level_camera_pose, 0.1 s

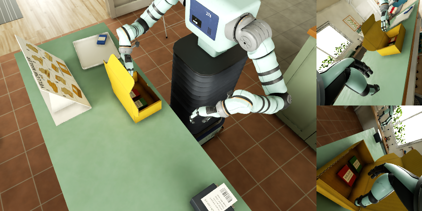R -172 828 748, -35 93 -14, 39 0 -92, 66, tips 13 0 105, 18 79 105, 3 79 105. L 162 794 466, -21 98 0, 98 21 -1, 31, tips 13 -17 104, 18 -61 106, 3 -61 105. Base. Camera 1775, -1 83 56, 100 1 0
R457707437465593486539500408066t500500500i500500500m500500500 L540699366479598500598521499031t500500500i500500500m500500500 B500500500

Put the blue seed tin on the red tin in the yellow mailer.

R450707450463593495515500401068t500499500i500501500m500501500 L540698367479598500598521499031m500499500
